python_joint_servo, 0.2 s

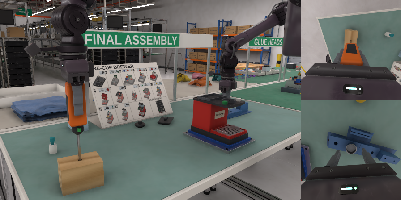R joints 90 61 -122 99 -58 -5 -58, 431 -333 76, 0 0 -100, 9 -100 0, 68. L joints 113 61 -132 72 -72 18 -16, 507 500 213, 0 -1 -100, 90 -43 1, 42. Torso joints 840. Base. Camera 4 858 374, 59 -77 -23, -79 -61 1
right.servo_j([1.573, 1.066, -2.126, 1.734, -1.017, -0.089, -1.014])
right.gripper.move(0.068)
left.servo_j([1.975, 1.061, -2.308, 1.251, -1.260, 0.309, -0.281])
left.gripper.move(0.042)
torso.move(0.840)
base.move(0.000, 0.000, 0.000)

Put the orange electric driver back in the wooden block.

left.servo_j([1.963, 1.062, -2.306, 1.249, -1.249, 0.307, -0.279])
left.gripper.move(0.032)
